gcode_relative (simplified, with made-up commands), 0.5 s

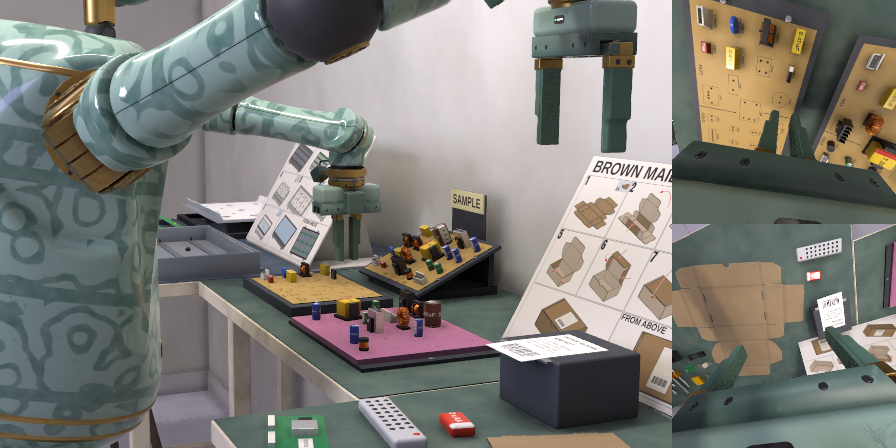R 507 -425 323, 0 0 -100, 0 100 0, 110. L 525 390 75, 0 2 -100, 100 10 1, 16. Base. Camera 27 -1262 374, 28 95 -14, 96 -28 0

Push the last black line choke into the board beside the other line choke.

T2 G91 G1 X18.9 Y-112.7 Z1.3 A-0.2 B0.3 C0.0 S26.5
